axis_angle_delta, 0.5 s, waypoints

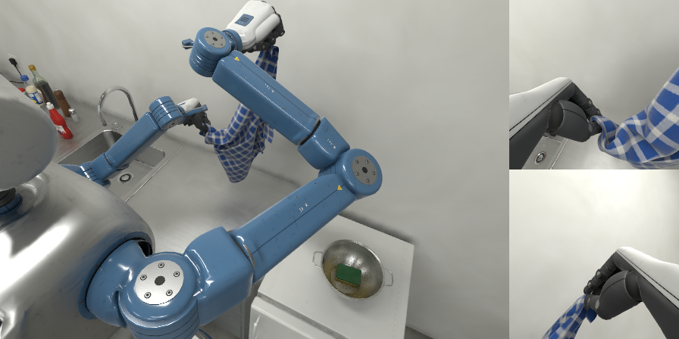R 788 -95 810, 77 -14 -62, 61 -11 78, 0, tips 21 48 175, 33 65 176, 9 66 177, -15 61 80, -31 59 72. L 740 131 426, 35 -22 -91, -80 -58 -17, 0, tips 21 -55 178, 33 -72 179, 12 -73 178, -14 -61 79, -31 -59 72. Camera -10 -437 1149, 63 29 -72, 45 -89 3

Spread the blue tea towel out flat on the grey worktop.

right position: 2.4 -3.3 -11.6; rotation: 0.08 0.89 0.45 8.7; gripper: 0.0; thumb: 0.3 2.8 -1.1; index: -0.4 -1.1 -0.5; middle: -0.2 -1.2 -0.8; ring: 0.0 0.0 0.0; little: 0.1 0.0 0.1
left position: 4.0 8.9 1.6; rotation: 0.77 -0.20 -0.60 16.1; thumb: 0.4 -3.8 -1.7; index: -0.5 1.9 -0.8; middle: -0.5 1.7 -1.0; ring: 0.0 0.0 0.0; little: 0.1 0.1 0.1
